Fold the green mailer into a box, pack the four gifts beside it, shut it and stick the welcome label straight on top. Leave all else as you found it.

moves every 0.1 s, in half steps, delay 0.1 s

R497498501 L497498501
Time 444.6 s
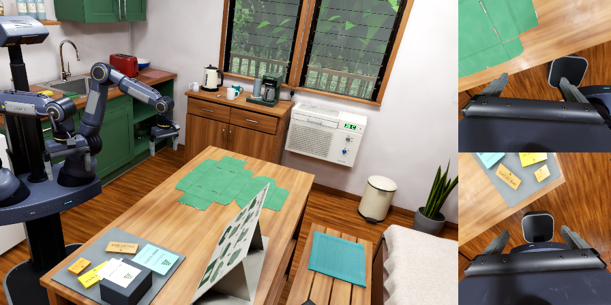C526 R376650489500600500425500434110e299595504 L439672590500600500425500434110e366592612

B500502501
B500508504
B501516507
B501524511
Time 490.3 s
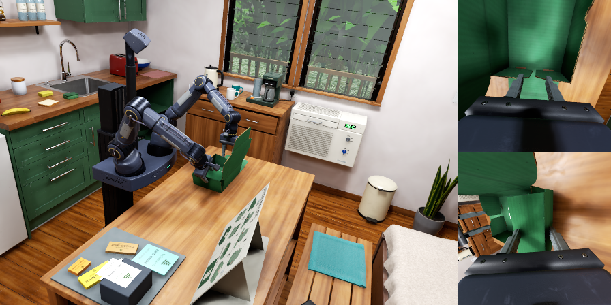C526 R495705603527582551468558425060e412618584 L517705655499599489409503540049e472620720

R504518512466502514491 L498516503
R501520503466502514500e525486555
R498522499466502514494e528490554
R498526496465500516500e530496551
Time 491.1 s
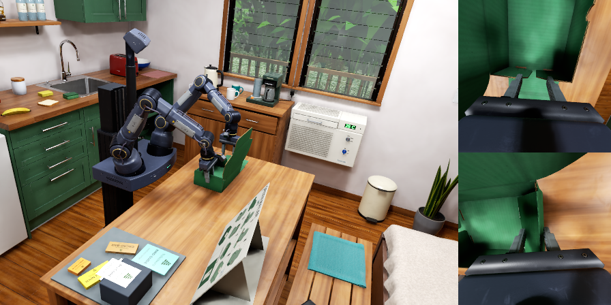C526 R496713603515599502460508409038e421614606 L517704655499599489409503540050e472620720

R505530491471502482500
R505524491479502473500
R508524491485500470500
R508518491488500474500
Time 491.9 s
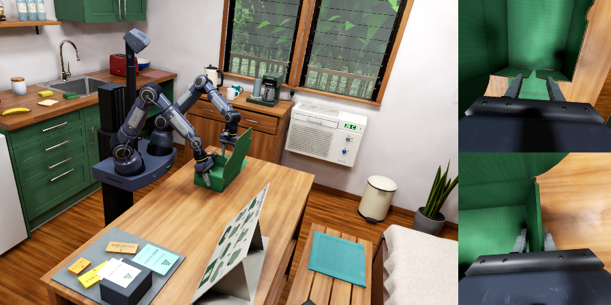C526 R497718600540590482460500408025e418610618 L517705655498599489409503540050e473620720

R498504485
hold
hold
hold
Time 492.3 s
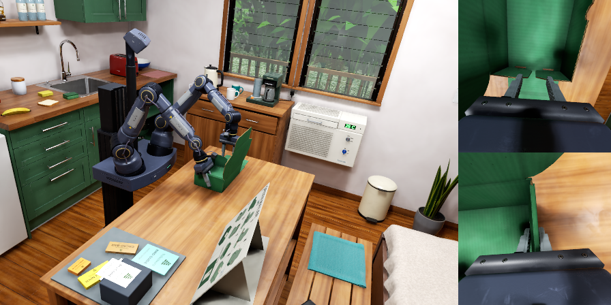C526 R497718599540590483460500408015e418610617 L517705656498599489408503540050e473620720

hold
hold
R499502497
hold
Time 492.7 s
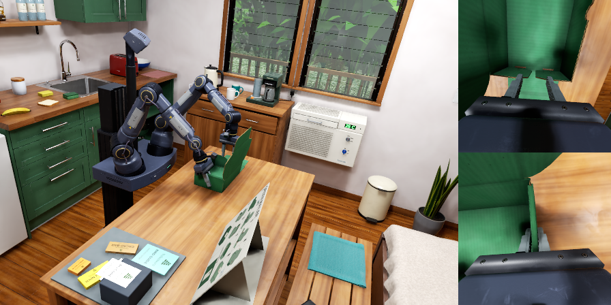C526 R497718599540590483460500408012e418610616 L517705656498599489408503540049e473620720

R499502497
R499502497505500499500
R499502497510500495490
R499502497509502496500
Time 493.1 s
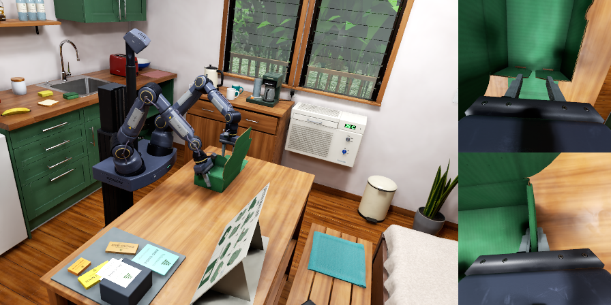C526 R497718599541590485460503408011e417610614 L517705656498599489408502540049e473620720

hold
R499502497499500502500
R501502498495500501500
R501502498496500502500
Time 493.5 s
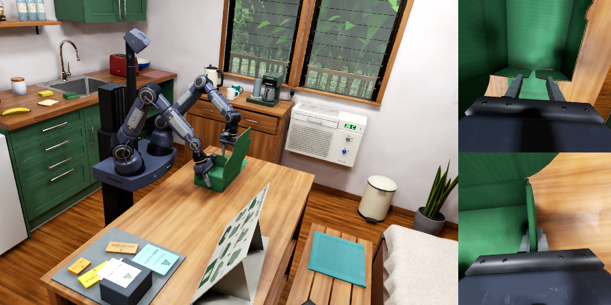C526 R497718598540590483460501409009e418610616 L517705656498599489408503540049e473620720

hold
hold
R500510500
R500518500
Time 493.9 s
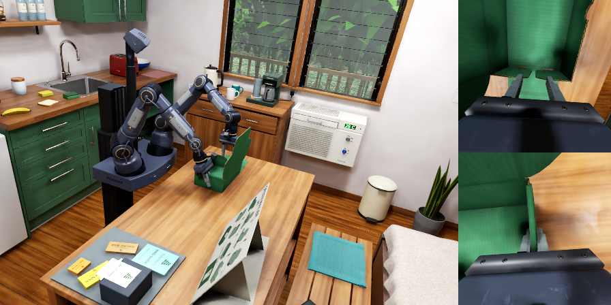C526 R497718598540590482460500408009e418611616 L517705656498599489409503540049e473620720

R500526500
R500534500
R500538500
R500540500
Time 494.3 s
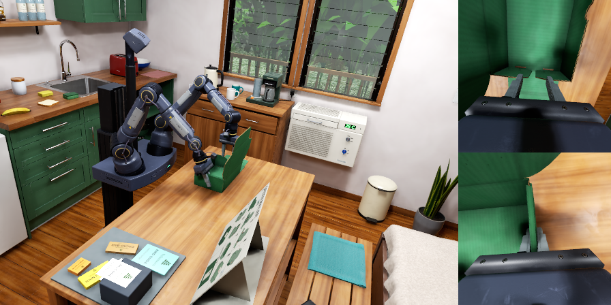C526 R497719598541589482460500408009e419611617 L517705656499599489409503540048e473620720

R498538499
hold
hold
R498536499501500503507
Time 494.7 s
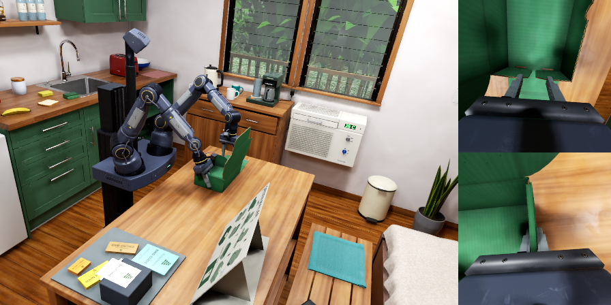C526 R497719598541589482460500408009e419611617 L517705656499599489409503540049e473620720

hold
hold
hold
hold
R500534500
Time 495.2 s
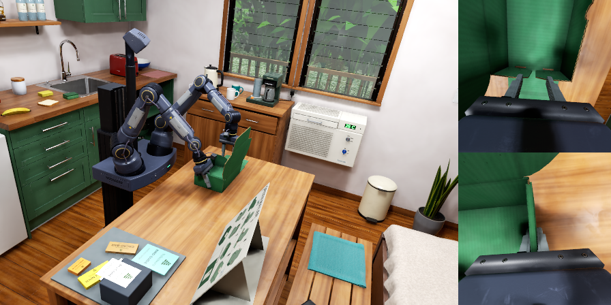C526 R497719598540590482460500408009e419611617 L517705656498599489409503540049e473621720

hold
hold
R501532498
R501536498
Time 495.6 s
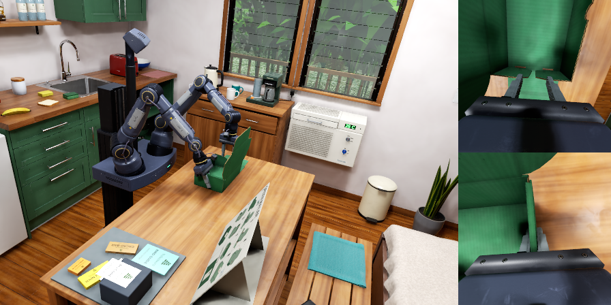C526 R496720598540590483460500408009e419611616 L517704656498599489409503540049e473621720

hold
hold
hold
hold
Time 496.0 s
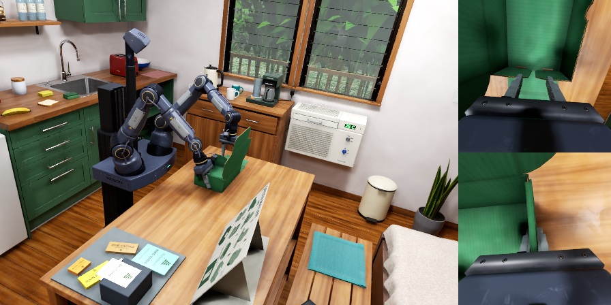C526 R496720598539590483460500408009e420611616 L517704656498599489409503540049e473621720

hold
hold
hold
hold
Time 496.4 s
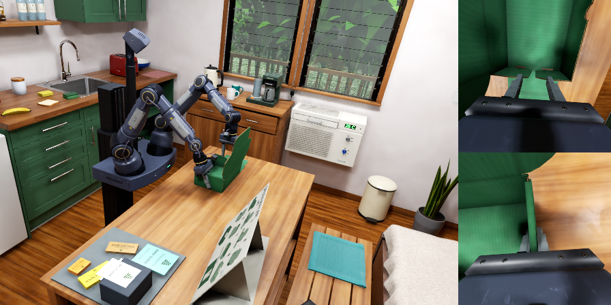C526 R496720599539590483460500408009e420611616 L517704656498599489409503540049e473621720

hold
hold
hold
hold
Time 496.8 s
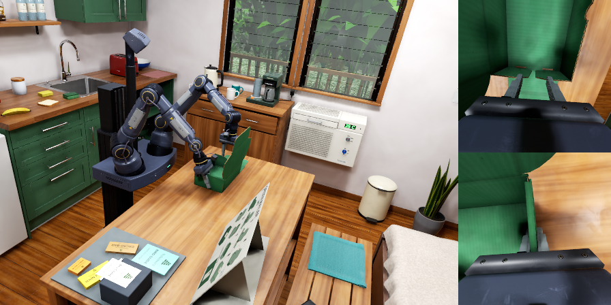C526 R496720599539591483460500408009e420612616 L517704656498599489409503540049e473621720

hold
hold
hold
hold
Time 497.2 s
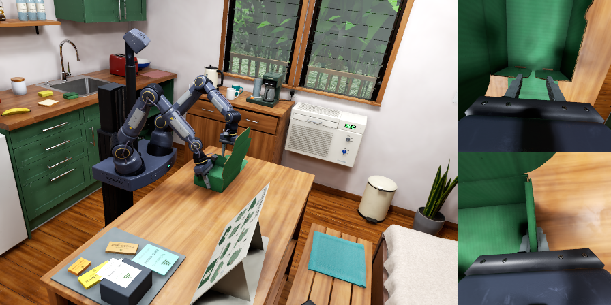C526 R496720599539591483460500409009e420612616 L517704656498599489409503540049e473621720

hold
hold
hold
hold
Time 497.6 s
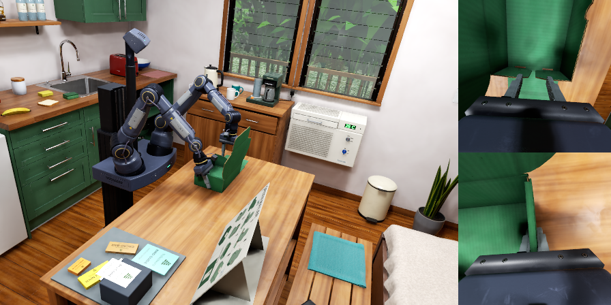C526 R496720599538591483460500409009e420612616 L517704656498599489409503540049e473621720

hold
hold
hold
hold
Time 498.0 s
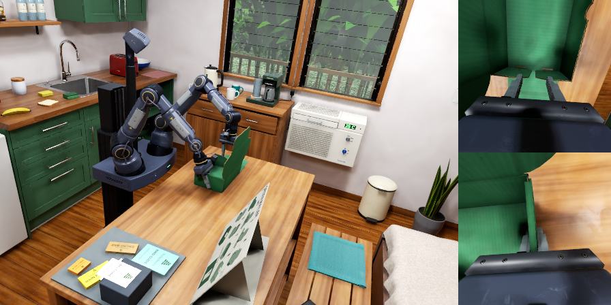C526 R496720599538591483460500409009e420612616 L517704656498599489409503540049e473621720

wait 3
R503536499
R503538499
R503540499
hold
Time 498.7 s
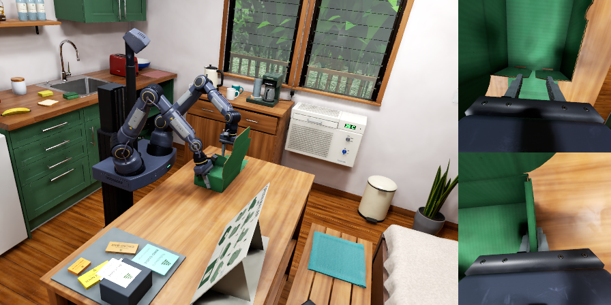C526 R496720599538591483460500409010e420612616 L517704656498599489409503540049e473621719

hold
hold
hold
hold
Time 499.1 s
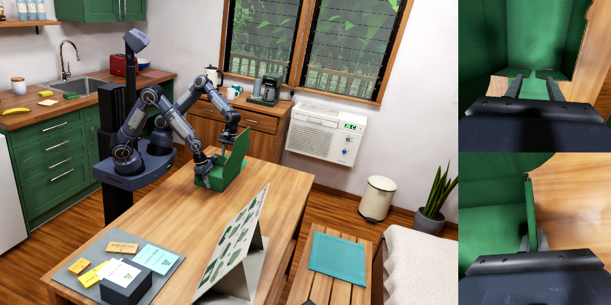C526 R496720599538591483460500409010e420612616 L517704656498599489409503540049e473621719

R500534496499500495490 L504496509503490499510
R499530495 L508478521503480499500
R499528495 L512472531503472499500
L512476538503466499500
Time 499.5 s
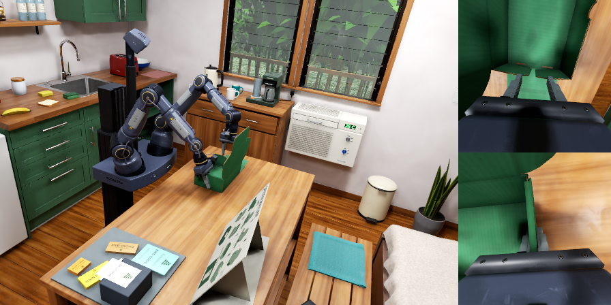C526 R496720599538591483460500408009e419612615 L518702659499600490405502532058e470619721

L513484540504464500500
L515486542505462499500
L516488540504462500500
L515492542503462499500
